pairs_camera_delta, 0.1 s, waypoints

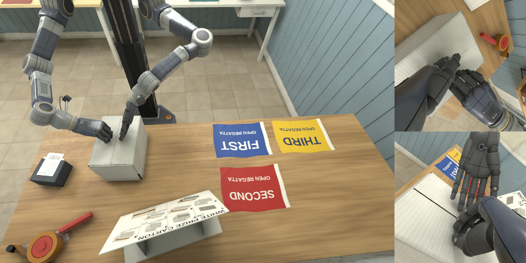R -408 18 849, 16 52 84, 99 -13 -11, 6, tips 15 38 123, 21 59 125, 4 60 125, -13 60 121, -28 62 109. L -369 -44 781, -97 24 -9, -15 -82 -56, 28, tips 56 -104 74, 27 -143 97, 4 -151 105, -17 -142 102, -40 -124 84. Base. Camera 1745, 3 -54 -84

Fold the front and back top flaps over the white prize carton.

R: position x=-2 y=+4 z=+5 rotation rx=-0.2 ry=-0.1 rz=-0.4 grip=+14 thumb thumb_x=+0 thumb_y=-14 thumb_z=+3 index index_x=+0 index_y=+0 index_z=+0 middle middle_x=+0 middle_y=+0 middle_z=+0 ring ring_x=+1 ring_y=+0 ring_z=+0 little little_x=+0 little_y=+0 little_z=+0 | L: position x=+0 y=+0 z=+2 rotation rx=+0.7 ry=-0.2 rz=+0.2 grip=+2 thumb thumb_x=+0 thumb_y=+0 thumb_z=+0 index index_x=+0 index_y=+1 index_z=+1 middle middle_x=-5 middle_y=-6 middle_z=-7 ring ring_x=-1 ring_y=-4 ring_z=-7 little little_x=+1 little_y=+1 little_z=+1 | base forward=+0 left=+0 turn_left=+0.0
